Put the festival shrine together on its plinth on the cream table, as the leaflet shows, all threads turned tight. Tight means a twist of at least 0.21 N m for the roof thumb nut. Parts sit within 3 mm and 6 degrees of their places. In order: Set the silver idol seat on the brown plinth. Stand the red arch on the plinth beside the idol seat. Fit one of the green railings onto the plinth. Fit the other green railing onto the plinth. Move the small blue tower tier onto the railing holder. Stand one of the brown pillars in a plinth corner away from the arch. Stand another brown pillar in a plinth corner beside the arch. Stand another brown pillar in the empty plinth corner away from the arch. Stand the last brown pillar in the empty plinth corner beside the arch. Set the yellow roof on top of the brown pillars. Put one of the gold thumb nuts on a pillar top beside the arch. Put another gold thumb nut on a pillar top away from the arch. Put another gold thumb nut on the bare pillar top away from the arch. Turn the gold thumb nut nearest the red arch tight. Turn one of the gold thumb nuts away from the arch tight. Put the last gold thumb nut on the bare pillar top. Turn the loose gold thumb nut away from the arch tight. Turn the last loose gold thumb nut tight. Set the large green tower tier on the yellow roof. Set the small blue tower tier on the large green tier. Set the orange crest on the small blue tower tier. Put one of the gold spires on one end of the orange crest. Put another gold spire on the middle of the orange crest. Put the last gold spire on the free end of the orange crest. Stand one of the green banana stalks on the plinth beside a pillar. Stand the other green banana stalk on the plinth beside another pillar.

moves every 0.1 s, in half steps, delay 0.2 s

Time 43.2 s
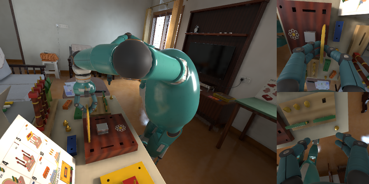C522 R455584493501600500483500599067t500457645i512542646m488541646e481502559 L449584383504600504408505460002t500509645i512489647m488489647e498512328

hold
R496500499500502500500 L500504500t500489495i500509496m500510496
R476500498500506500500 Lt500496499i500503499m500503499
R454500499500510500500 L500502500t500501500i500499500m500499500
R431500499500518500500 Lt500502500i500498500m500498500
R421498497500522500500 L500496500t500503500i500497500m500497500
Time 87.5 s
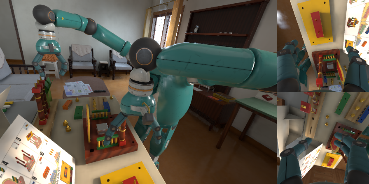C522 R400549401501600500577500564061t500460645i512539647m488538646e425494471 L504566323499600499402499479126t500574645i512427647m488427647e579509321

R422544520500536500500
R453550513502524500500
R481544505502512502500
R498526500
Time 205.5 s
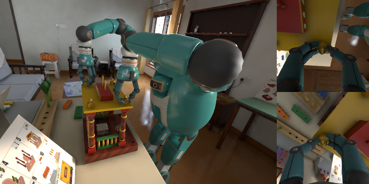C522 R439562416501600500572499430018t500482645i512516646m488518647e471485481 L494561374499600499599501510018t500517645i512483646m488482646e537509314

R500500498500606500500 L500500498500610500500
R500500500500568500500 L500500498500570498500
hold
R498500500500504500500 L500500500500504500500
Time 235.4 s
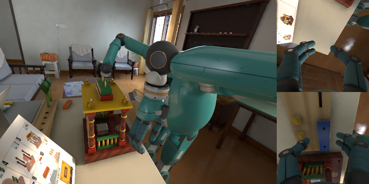C522 R454613467501600500595499533071t500455645i512543646m488543647e469507522 L514566321500600500573500568040t500529645i512472646m488472646e585508299

hold
R500500500
hold
hold
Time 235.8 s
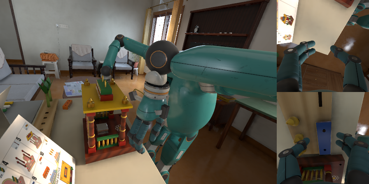C522 R454616467500600500595499533071t500455645i512543646m488543647e469508521 L514566321500600500573500568040t500529645i512472646m488472646e585509299

hold
R504514503t500505500i500495500m500495500
R505526505
R505530505t500505500i500495500m500495500
R502528502498498500500t500505500i500495500m500495500
R500518500t500505500i500495500m500495500
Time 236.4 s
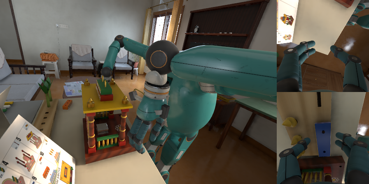C522 R455619468501600500595499533064t500459645i512540646m488540647e468510520 L514566321500600500573500568040t500529645i512472646m488472646e585509299

R500506500500500500500t500505500i500495500m500495500
Rt500505500i500495500m500495500
Rt500505500i500495500m500495500
Rt500505500i500495500m500495500
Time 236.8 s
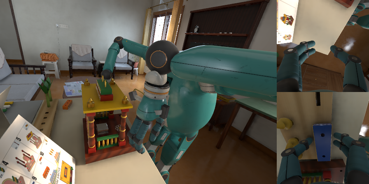C522 R455622468501600500594499533052t500465645i512534647m488534647e467512520 L514566321500600500573500568040t500529645i512472646m488472646e585509299

Rt500505500i500495500m500495500
Rt500505500i500495500m500495500
Rt500505500i500495500m500495500
Rt500502500i500495500m500495500
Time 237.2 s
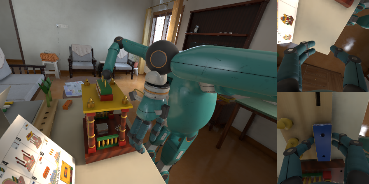C522 R455622468501600500594499533042t500470645i512529647m488529647e467512520 L514566321500600500573500568040t500529645i512472646m488472646e585509299

Rt500503499i500498499m500497499
Rt500509497i500494498m500493498
Rt500516495i500490497m500490497
R500494500t500516495i500489497m500489497
R500466500i500488497m500488497
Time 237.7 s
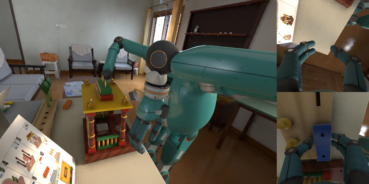C522 R455622468501600500594499533038t500472645i512527646m488527646e467512520 L514566321500600500573500568040t500529645i512472646m488472646e585509299

R500434500
R502408500e530452529
R502394500e535448532
R500388500e537456532
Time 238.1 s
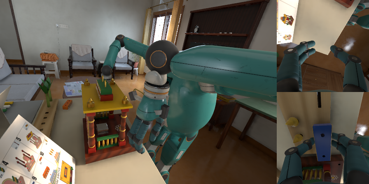C522 R455610468500600500594500533037t500473645i512527646m488527646e471505524 L514566321500600500573500568040t500529645i512472646m488472646e585509299

R500388500e538458530
R500388500
R502390500
R500386498
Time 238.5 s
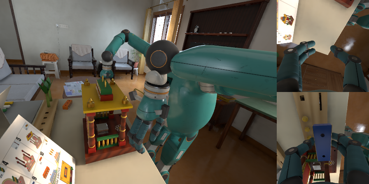C522 R455586468500600499594500533037t500473645i512527646m488527646e480496531 L514566321500600500573500568040t500529645i512472646m488472646e585509299

R501390494
R504392478e512468490
R504400460e503458470
R506414436502498500500
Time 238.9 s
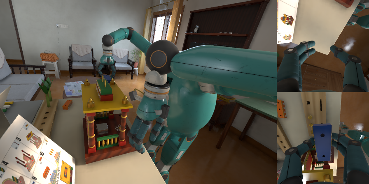C522 R456559465500600499594500533037t500473645i512527646m488527646e485491534 L514566322500600500573500568040t500529645i512472646m488472646e585509299

R510430416
R514446403500498500500
R514456399
R513460397500498500500e483466406
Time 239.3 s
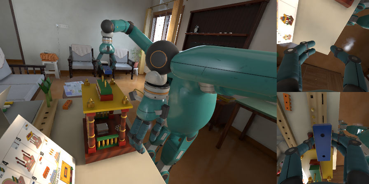C522 R458546449500600500594500534037t500473645i512527646m488527646e481481520 L514566321500600500573500568040t500529645i512472646m488472646e585509299

R513462395500496500500e489468405
R513462395e493474404
R515460393498498500500e499478405
R515466395498498500500e502486403
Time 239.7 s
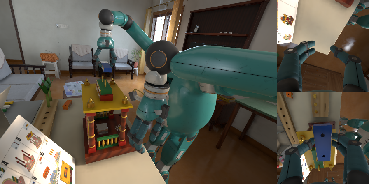C522 R460537427500600500593500536037t500473645i512527646m488527646e479475499 L514566321500600499573501568040t500529645i512472646m488472646e585509299

R515472397e505492406
R511496407e503502409
R510520425e502508427
R505536456500498500500
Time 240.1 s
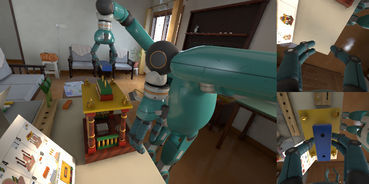C522 R464532405501600500593499537037t500473645i512527646m488527646e480473478 L514566321500600499573500568040t500529645i512472646m488472646e585509299

R500532486
R498518500
R500508502
hold
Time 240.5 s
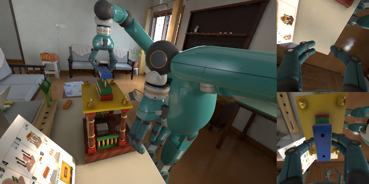C522 R464538399501600500592499538037t500473645i512527646m488527646e479475472 L514566321500600499573500568040t500529645i512472646m488472646e585509299

R500502500
hold
hold
hold
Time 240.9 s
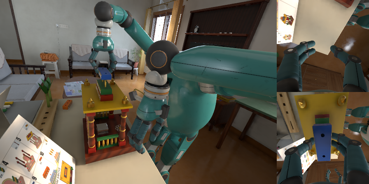C522 R464539399501600500593499538037t500473645i512527646m488527646e478476472 L514566321500600500573500568040t500529645i512472646m488472646e585509299

hold
R500506500
R500510500498500500500
R498512502
R498512502
R500516500
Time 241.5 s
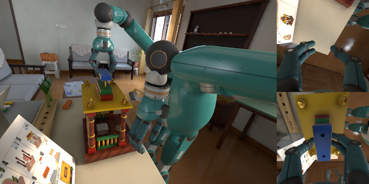C522 R464541399501600499593500538037t500473645i512527646m488527646e478476473 L514566321500600500573500568040t500529645i512472646m488472646e585509299

R500518498
R500524500
R500530500
R500528500
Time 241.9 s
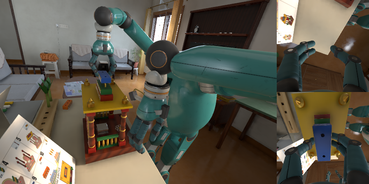C522 R464545399501600499593500538037t500473645i512527646m488527646e477477473 L514566321500600500573500568040t500529645i512472646m488472646e585509299

R500522500
R500512500
R500504500
hold
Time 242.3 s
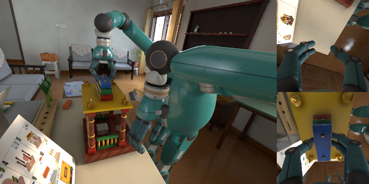C522 R464549399501600499593500538037t500473645i512527646m488527646e476479472 L514566321500600500573500568040t500529645i512472646m488472646e585509299

hold
Rt500507498i500494499m500494499
R500500500t500499500i500499500m500499500
Rt500498500i500502500m500502500
R498494500t500498500i500503500m500503500
R498472500t500497500i500504500m500504500
R495452503500498500500t500493500i500508500m500508500
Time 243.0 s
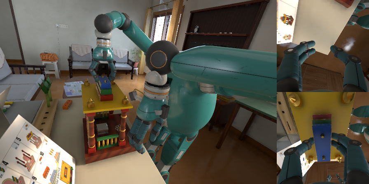C522 R464549399501600499593499538041t500470645i512529646m488529647e476479472 L514566321500600500573500568040t500529645i512472646m488472646e585509299

R474462524502492500500t500484500i500515500m500515500
R448490546502488500500t500478500i500522500m500522500
R432524558502484500500t500473500i500526500m500526500
R432548558504482501500t500472500i500524500m500528499e477528539
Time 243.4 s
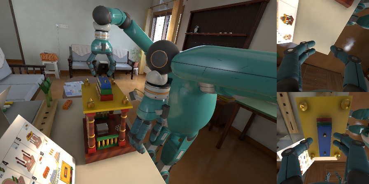C522 R459542404501600500591500542069t500457645i512542647m488542647e475478477 L514566321500600500573500568040t500529645i512472646m488472646e585509299

R434560558504478501500t500479501i500523500m500520500e476532533
R434558556504474503500t500486500e478532533
R434560554503472505500m500507500e479534529
R434562556503470505500t500497500i500502500
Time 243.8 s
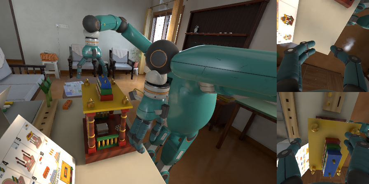C522 R442555418499600503581499559126t500427646i512573647m488570647e470485484 L514566321500600500573500568040t500529645i512472646m488472646e585509299

R434558556503466505500t500499500
R436562556505462505500
R436558554505460507500
R436558556503460507500
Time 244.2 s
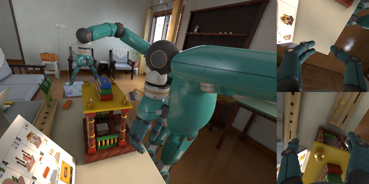C522 R430567429496600505565499576126t500425646i512574647m488574647e466493491 L514566321500600500573500568040t500529645i512472646m488472646e585509299

R436560556503460507500
R436560556503460507500
R436558554503460507500
R436558554501462506500
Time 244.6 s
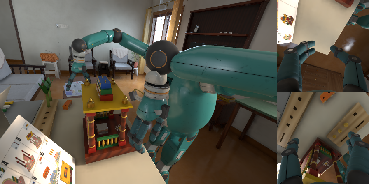C522 R414581443489599505537500593126t500425646i512574647m488574647e463502497 L514566321500600500573500568040t500529645i512472646m488472646e585509299

R436560556501464506500e493538519
R434562558501468506500e493540515
R434560556501470506500e492546511
R436560556499474506500e492552509
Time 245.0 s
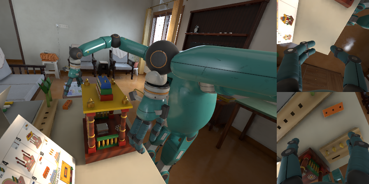C522 R401593453485599502514500599126t500425646i512574647m488574647e461511501 L514566321500600500573500568040t500529645i512472646m488472646e585509299

R439562553499478506500e492556499
R441568549499480504500
R453578541499484504500
R464580533499486504500
